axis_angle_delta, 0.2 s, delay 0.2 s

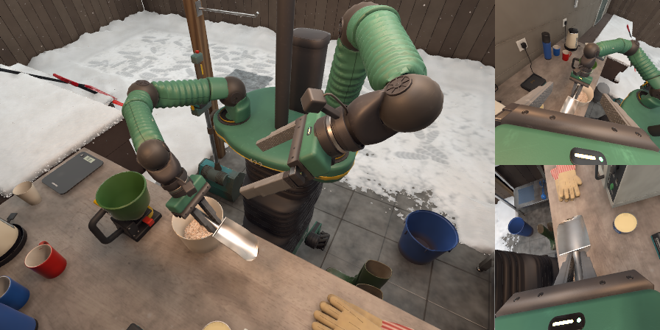R 488 40 1095, -9 45 -89, 100 6 -7, 18. L 462 181 1383, 24 -75 -62, -94 -33 3, 110. Base. Camera 753 383 1750, -55 -43 -71, -56 83 -6

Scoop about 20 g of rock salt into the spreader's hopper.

right position: -2.3 -9.2 3.1; rotation: -0.89 0.07 -0.45 18.0; gripper: 0.0
left position: 0.0 0.0 0.0; rotation: -0.16 -0.89 0.43 0.1
base: 0.0 0.0 0.0
